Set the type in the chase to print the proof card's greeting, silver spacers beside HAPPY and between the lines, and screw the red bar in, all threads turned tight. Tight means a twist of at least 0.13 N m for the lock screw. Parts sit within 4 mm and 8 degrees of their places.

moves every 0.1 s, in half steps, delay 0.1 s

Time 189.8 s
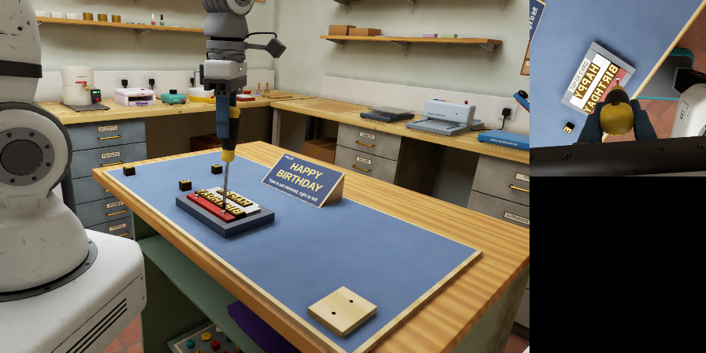C518 R485533420500600500491500400031e429425364

R500500506497378500500
R496498504499378501500
R496498504500378500500
R497498503500378500500
R496500501499378499500
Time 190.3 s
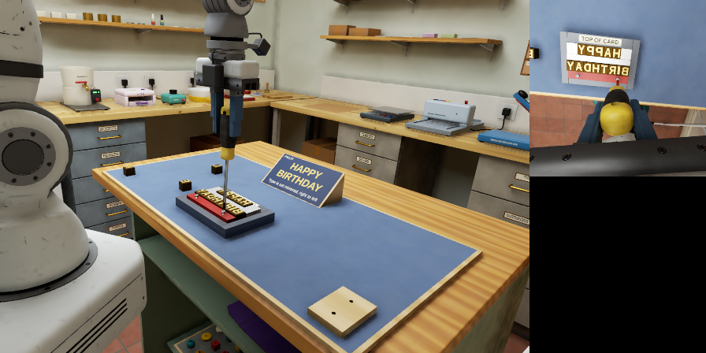C518 R484533421500600500585500447031e430425365

R496500501499378499500
R494500500500378500500
R494498500499378501500
R496498499499378501500
R496500499500378500500
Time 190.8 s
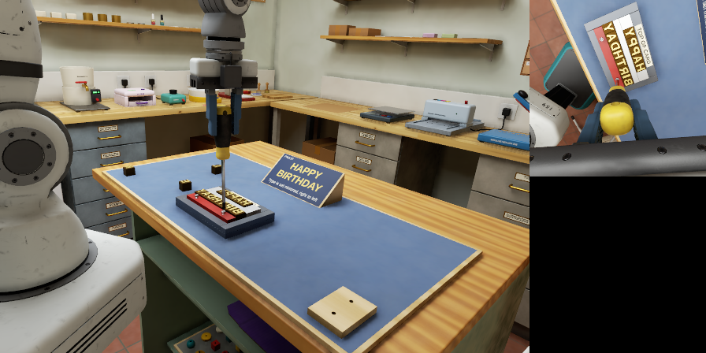C518 R483534421500600500590500543031e429425364

R496502496500386500500
R497506497500426500500
R500512500500470500500
hold
hold
